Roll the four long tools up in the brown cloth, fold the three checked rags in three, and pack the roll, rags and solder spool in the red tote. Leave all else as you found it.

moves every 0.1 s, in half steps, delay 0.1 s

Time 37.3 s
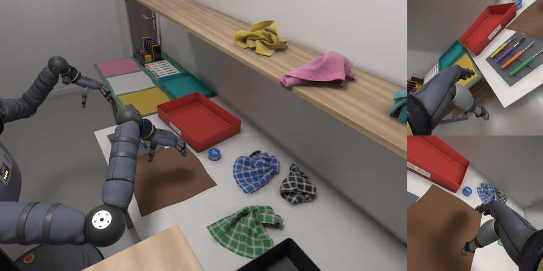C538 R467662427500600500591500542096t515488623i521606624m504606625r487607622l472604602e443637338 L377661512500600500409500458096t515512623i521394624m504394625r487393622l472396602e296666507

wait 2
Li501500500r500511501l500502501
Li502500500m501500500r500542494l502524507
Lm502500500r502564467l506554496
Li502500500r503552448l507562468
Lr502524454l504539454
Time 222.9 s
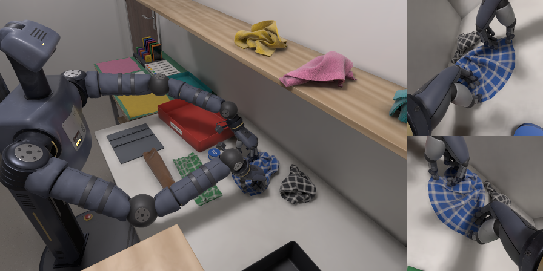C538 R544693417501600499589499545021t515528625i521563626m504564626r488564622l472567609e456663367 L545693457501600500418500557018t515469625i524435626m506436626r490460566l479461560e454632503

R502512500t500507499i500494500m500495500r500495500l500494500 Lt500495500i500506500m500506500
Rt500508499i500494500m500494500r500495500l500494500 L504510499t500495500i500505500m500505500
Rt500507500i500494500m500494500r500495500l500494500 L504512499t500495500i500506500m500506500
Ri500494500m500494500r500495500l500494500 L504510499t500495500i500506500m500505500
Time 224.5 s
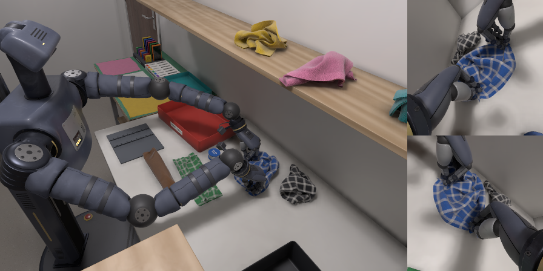C538 R545693417501600500590499544000t513542624i522550626m503550625r488547622l473549610e456663367 L547693455500600501418500557000t515451623i524455624m505451625r490460561l479460556e455633497

R502504500 L500498500l500500498
R502498500 L498488502r500499497l500500498
R502488500 L496472503498496498500i495515493l500499498
R500476500 L493460505497492496500r500499498l500499498
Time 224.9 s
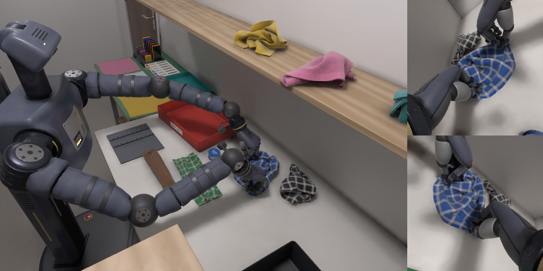C538 R545693417500600500590500544000t513542624i521549625m503550625r488547622l473549610e456663368 L547692455500600500417500556000t514450623i523454624m505451625r490460558l479460553e455632498

R502466502501498496500 L489458504497488494500r500499498
R504464499503496493500 L486462503497484494500i495513493l500499499
R506466497505494493500 L486466503497482493500r499499499l500499499
R509468494507494493500 L486468503497482493500t500507502i500495502m501498501r499499501l500500501e488454533
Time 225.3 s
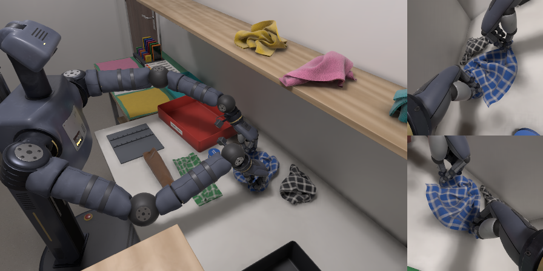C538 R546685417503600501589496546000t513542624i521549625m503550625r488547622l473549610e457661367 L545683456505600498412505547000t514450623i523455624m505451625r490459556l478459551e453625507

R509470494504494491500 L484474503495482493500t502495498i500501499m500504498r500500503l501501503
R509472494504496491500 L484478501495482495500t502493497i499502499m500505497r500500504
R509476494505496493500 L486486501497486496500r500499499l500499499
R509482494 L488490500497488496500t501495497i500502499m500505497r500499497l500499498
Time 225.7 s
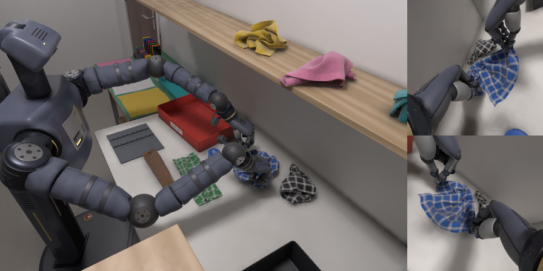C538 R548679416510599505586489549000t513542624i521549625m503550625r488547622l473549610e457660365 L541677457510599496407511535000t514450623i523453624m505449625r490458559l479459554e451616514

R507488495502498498500 L490494500497492496500t500500499i501500500m500503499r500499497
R504490499502498498500 L494496499499494496500t499505500i502497501m500501500l500500499
R502494500 L496498499t499504500r500500502l501501501
Lt498503500m499500500r500501503l501501502
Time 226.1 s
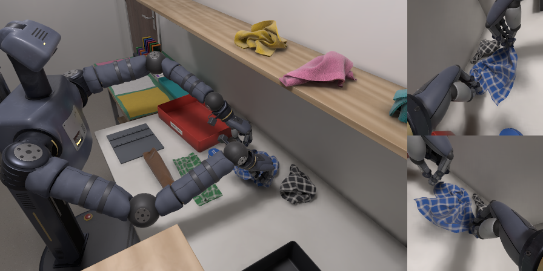C538 R550676416511599507585487551000t513542624i521549625m503550625r488547622l473549610e458658364 L540676457513599496405514529000t514451622i524453624m505449625r490457556l478458552e450613516

Li502497501
Lr500501502l500500502
Lt498503500i503496502m499499501
L499504494500498502500t498508501i503492503m500495502r500500502l500500502
L498510488501496504500t498518502i502485503m499487502r500500502l501502503
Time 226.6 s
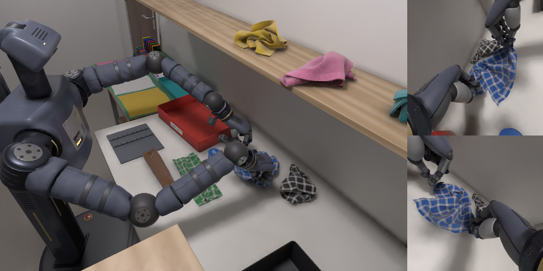C538 R550676416511599507585487550000t513542624i521549625m503550625r488547622l473549610e458658365 L540676457513599496405514529000t514452621i525452625m504449625r490459560l478459554e450613516

L497516484501494506500t498523502i501484502m500482502l500501503
L497518484501494508500i500489500m500485500r500500502
L497518486501494508500t501509500i500490499m501492499r500500502l500500502
L497520486501494506500i499494498m502498499e508502476
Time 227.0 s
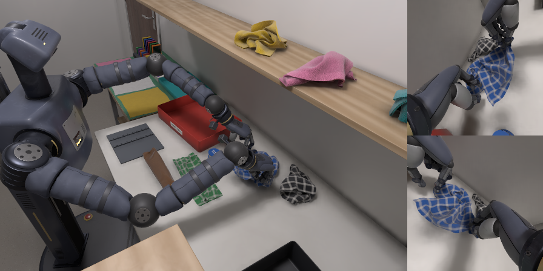C538 R550676416511599507585487550000t513542624i521549625m503550625r488547622l473549610e458658365 L539679454509600497404510526023t512473623i527437629m503433628r490459562l478461557e451614512

L498520488501492506500t502500500i498496498m502500499r500500502
L498520488501494506500t501500501m501501499l501500501
L498524490503496506500i498500499
L499524492503498506500t501499501r500501501
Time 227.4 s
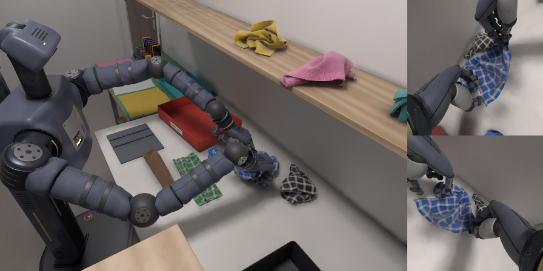C538 R550676416511599507585487550000t513542624i521549625m503550625r488547622l473549610e458658365 L538684451504600498402504521029t514476623i525432626m505431626r490459564l479461559e453615507

L499522494501498504500
L499522494m501501500r500501501
L499520496500500502500
L500516498
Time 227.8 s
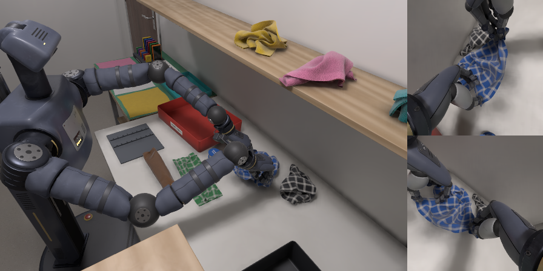C538 R550676416511599507585487550000t513542624i521549625m503550625r488547622l473549610e458658365 L538689449501600499402501520028t514475624i524432625m506431626r490460566l479461559e454618504

L500512498500500502500
L500508500
hold
L500500500
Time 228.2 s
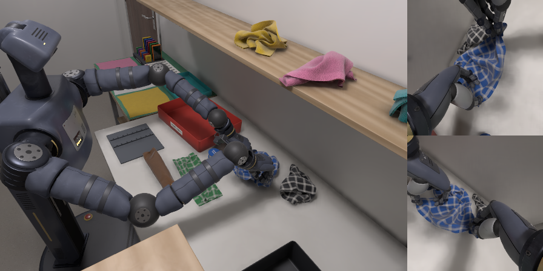C538 R550676416511599507585487550000t513542624i521549625m503550625r488547622l473549610e458658365 L538692449500600500402500520027t514475624i524432625m506432626r490460566l479461559e454620503

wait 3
L498502500
L498504500
L500504500
hold
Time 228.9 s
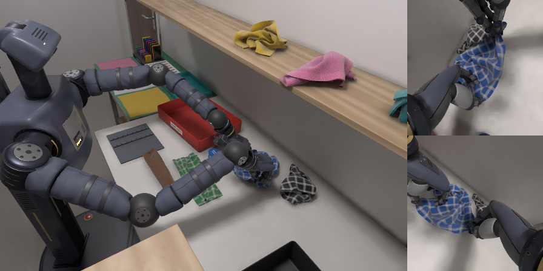C538 R550676416511599507585487550000t513542624i521549625m503550625r488547622l473549610e458658365 L538692449500600500402500520027t514475624i524432625m506432626r490460566l479461559e454621503

L500502500
L500504500
hold
L498504500
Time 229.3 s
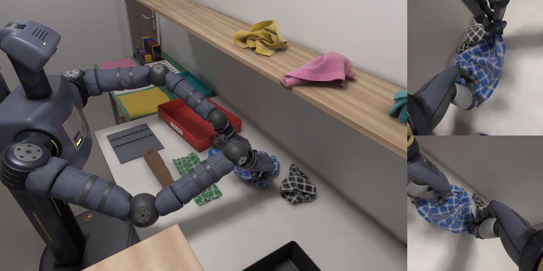C538 R550676416511599507585487550000t513542624i521549625m503550625r488547622l473549610e458658365 L538693449500600500402500520027t514475624i524432625m506433625r490460566l479461559e454621503

hold
L500506500m500499500
L500506500t501500500
hold
Li499500500
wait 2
L500508500t500495500i500505500m500504500
hold
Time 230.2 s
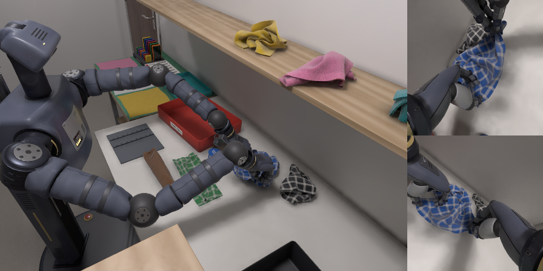C538 R549676416511599507585487550000t513542624i521549625m503550625r488547622l473549610e458658365 L538693449500600499402500520027t515474624i523433625m506432625r490460566l479461559e454621503

Lm500505500
Lt500496500i500505500m500505500
L498510500t501496500i500505500m500505500
Li500505500m500505500
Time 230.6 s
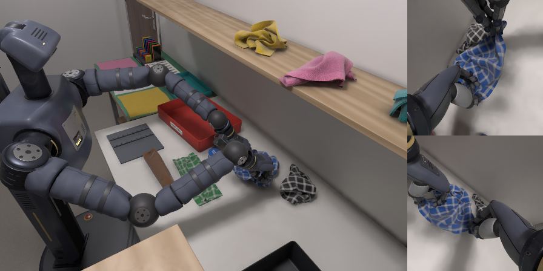C538 R549676416511599507585487550000t513542624i521549625m503550625r488547622l473549610e458658365 L538693449500600499402500520016t514470624i523439625m506439625r490460566l479461559e454621503

Lt501495500i500505500m500505500
Li500505500m500505500
Lt501495500i500505500m500505500
L500510502t500495500i500505500m500505500
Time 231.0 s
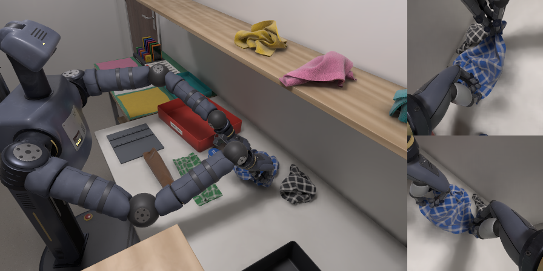C538 R549676416511599507585487550000t513542624i521549625m503550625r488547622l473549610e458658365 L538693449500600499402500520006t515466625i523445626m506445625r490460566l479461559e454621503

Lt500494500i500505500m500505500
Lt500493499i500506499m500505500
L500510502t500492499i500506498m500505499
Lt501490497i499505498
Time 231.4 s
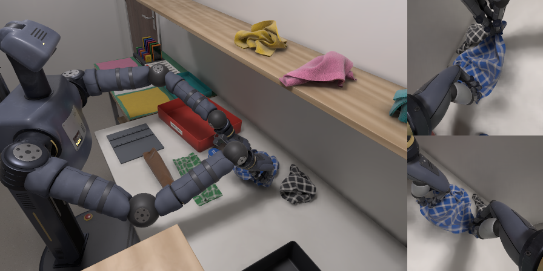C538 R549676416511599507585487550000t513542624i521549625m503550625r488547622l473549610e458658365 L538693449500600499402500520000t515465626i525450626m507449626r490460566l479461559e454621503

L500510502t502476491i496511495m499510494r500500498l500500498
Lt504464483i494516493m498515491r500500497
L500508500t505461480i494519491m497517489l500500497
Lr500500497
L500508500r500500497l501499498
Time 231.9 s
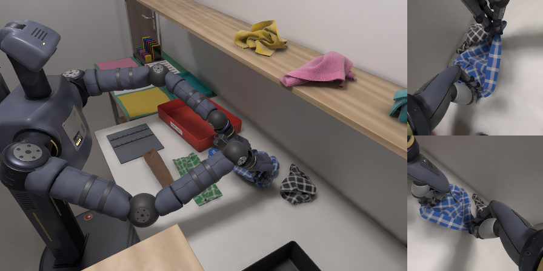C538 R549676416511599507585487550000t513542624i521549625m503550625r488547622l473549610e458658365 L538693449500600500402500520000t513462625i524452625m506450625r490460563l479461557e454621503

L500510502l501499498
Lr500500497l501499498
Ll500500498
Lr500500497l500500498
Lr499499498l500500498
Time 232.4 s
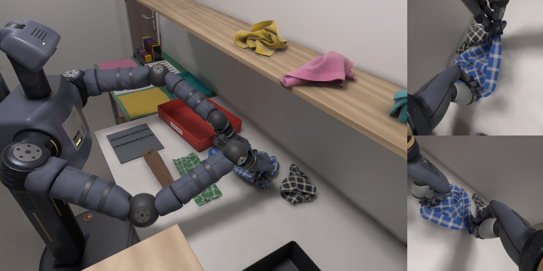C538 R549676416511599507585487550000t513542624i521549625m503550625r488547622l473549610e458658365 L538693449500600500402500520000t513462625i523451625m506450625r491460559l479460554e454622503

hold
Lr499499499l500499498
Lr500499499
Ll500499499
Lr500499499
Lr500499499
hold
Lr500499499
hold
L498502502
L498490502
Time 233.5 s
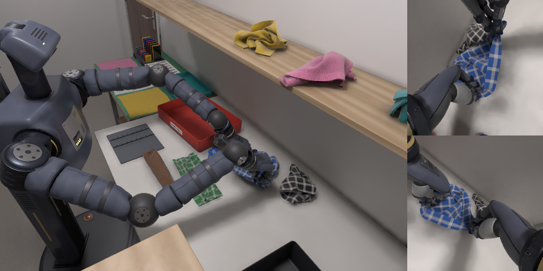C538 R549676416511599507585487550000t513542624i521549625m503550625r488547622l473549610e458658365 L538693449500600500402500520000t513462625i523451625m506450625r490457556l478458551e454622503

L500474500500498498500
L498458500499494494500
L494450503500490492500
L492454510500486488500
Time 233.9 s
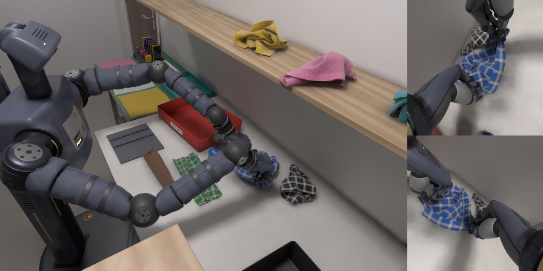C538 R550676416511599507585487550000t513542624i521549625m503550625r488547622l473549610e458658365 L538687449503600499401503517000t513462625i523451625m506450625r490457556l478458551e454618504

L490460512498484488500e491458516
L490468512498486490500
L492476510500490492500
L491486508501492494500
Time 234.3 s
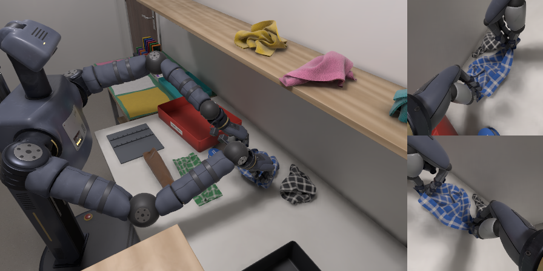C538 R550676416511599507585487550000t513542624i521549625m503550625r488547622l473549610e458658365 L536678452511599499401511506000t513462625i523451625m506450625r490457556l478458551e452610508

L495492505
L499496504
L500498500500500500500
hold
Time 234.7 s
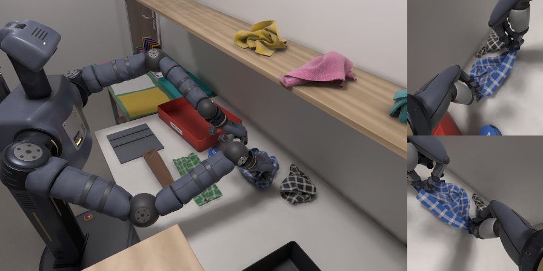C538 R550676416511599507585487550000t513542624i521549625m503550625r488547622l473549610e458658365 L535677453513599500401513503000t513462625i523451625m506450625r490457556l478458551e451608510

hold
hold
hold
R502488498501498496500 L498490500500496498500
R504476497501496494500 L498478500501492496500
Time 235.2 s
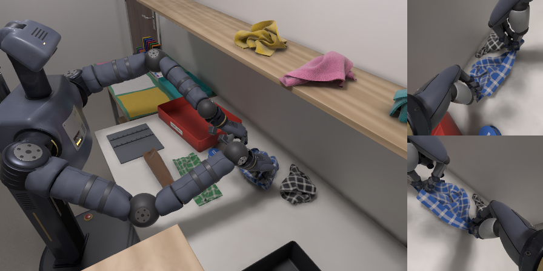C538 R550676416511599507585487550000t513542624i521549625m503550625r488547622l473549610e458658365 L535677453513599500401513503000t513462625i523451625m506450625r490457556l478458551e451608509

R506464497500494492500 L498464500505488493500
R507454497502492489500 L498456500506484491500
R509444494504490487500 L500448500506482489500
R511438494503490485500 L502444500506482489500e498484488
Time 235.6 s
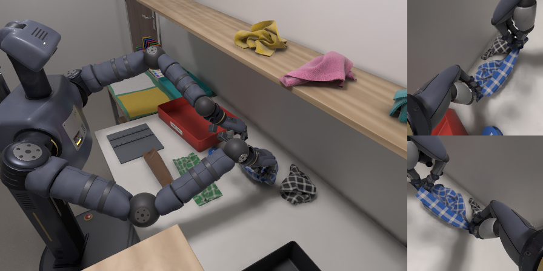C538 R551669415517598508582481554000t513542624i521549625m503550625r488547622l473549610e459656363 L535670453518598504402518495000t513462625i523451625m506450625r490457556l478458551e450604508

R509436496503492485500 L500440500506482489500e498484488
R508436499505496485500 L500440500506482489500t506463481
R507436497506500487500 L502436502506488487500
R507436497508504486500 L504434501505492485500
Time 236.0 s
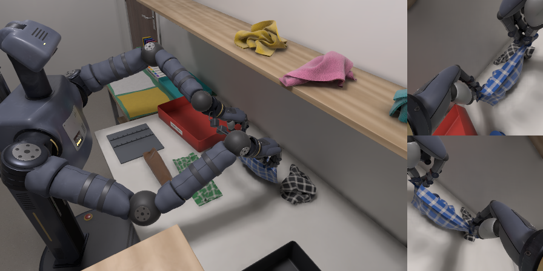C538 R554655414527595513576470558000t513542624i521549625m503550625r488547622l473549610e460652362 L536657453526596511406528482000t513462625i523451625m506450625r490457556l478458551e450599505

R508436499510504486500 L505434503505494485500e489468494
R506438499508504486500 L505434503505496485500e488466492
R506436497508506486500 L505434503505496485500e489472494
R504436497508506486500 L505434503505496485500e489474494
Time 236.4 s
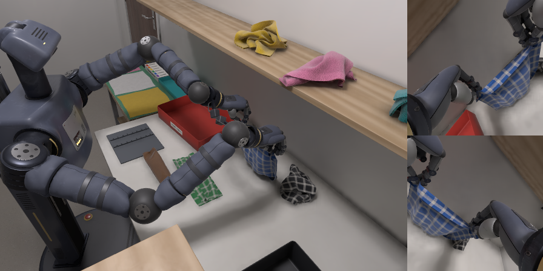C538 R556641414537591517574460554000t513542624i521549625m503550625r488547622l473549610e461649361 L537642454536592516410539479000t513462625i523451625m506450625r490457556l478458551e447592503

R504440497508502486500 L503436504505496485500e489474494
R504444499506500489500 L501440504506498487500e489476496
R502450500504500491500 L500448502504500489500e491480496
R502456498504500491500 L502454502504500491500e491482496
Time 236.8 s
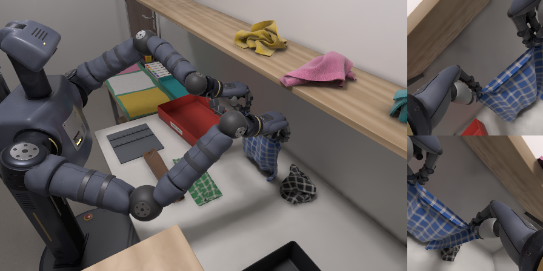C538 R557627414546586521571450550000t513542624i521549625m503550625r488547622l473549610e462645361 L538627454546586521416550479000t513462625i523451625m506450625r490457556l478458551e445587502

R500462498504500491500 L502462502505500493500
R500470498503500493500 L500470500503500493500
R502480498501500496500 L498478500503500495500
R500486500 L498484502501500496500
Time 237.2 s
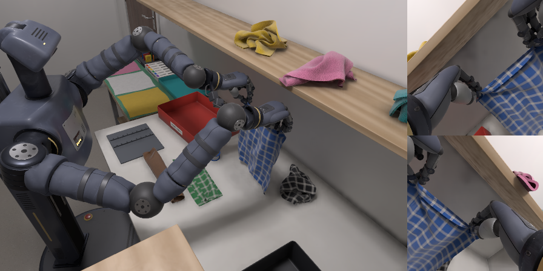C538 R557618414551583524568444548000t513542624i521549625m503550625r488547622l473549610e463642362 L539619454551583523419555480000t513462625i523451625m506450625r490457556l478458551e443584502

R500492500502500498500 L500492502
L500498502
hold
hold
